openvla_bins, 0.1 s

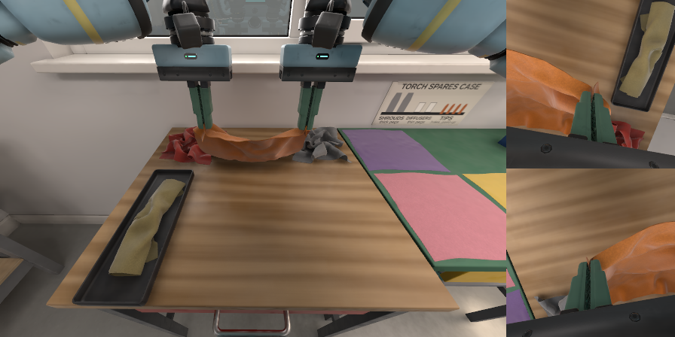R 100 -88 333, -1 83 56, -100 -2 1, 3. L -93 -91 337, -1 83 56, -100 -1 0, 2. Base. Head 0 42. Camera 1148, 0 -74 -67

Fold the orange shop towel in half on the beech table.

128 125 118 128 128 128 13 127 124 118 128 128 128 0 128 128 128 128 128
